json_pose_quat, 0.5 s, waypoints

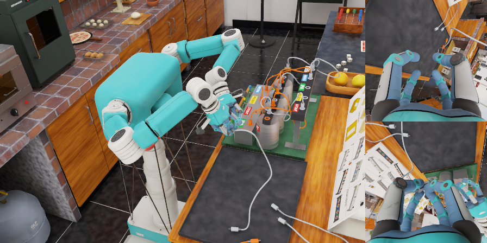R 512 -247 331, 35 28 -89, -37 92 15, 7, tips 0 -14 122, 4 0 116, 0 6 116, -15 0 121. L 471 -74 220, 51 -51 -69, 84 11 54, 36, tips 0 25 123, 25 0 123, 0 -25 123, -25 0 123. Base. Camera 850 -1213 1138, -38 71 -59, 91 40 -11
{"right": {"position": [0.512, -0.247, 0.331], "rotation": [0.201, -0.170, 0.958, 0.113], "gripper": 0.007, "thumb": [0.000, -0.014, 0.122], "index": [0.004, 0.000, 0.116], "middle": [0.000, 0.006, 0.116], "ring": [-0.015, 0.000, 0.121]}, "left": {"position": [0.471, -0.074, 0.220], "rotation": [0.391, 0.669, 0.632, 0.011], "gripper": 0.036, "thumb": [0.000, 0.025, 0.123], "index": [0.025, 0.000, 0.123], "middle": [0.000, -0.025, 0.123], "ring": [-0.025, 0.000, 0.123]}, "base": [0.000, 0.000, 0.000]}

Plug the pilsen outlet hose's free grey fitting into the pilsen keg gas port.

{"right": {"position": [0.447, -0.189, 0.362], "rotation": [0.320, -0.363, 0.875, -0.026], "gripper": 0.000, "thumb": [-0.001, 0.004, 0.110], "index": [-0.015, 0.000, 0.100], "middle": [0.000, -0.015, 0.100], "ring": [0.019, 0.002, 0.090]}, "left": {"position": [0.465, -0.057, 0.217], "rotation": [0.387, 0.707, 0.592, -0.015], "middle": [0.000, -0.025, 0.124]}, "base": [0.000, 0.000, 0.001]}
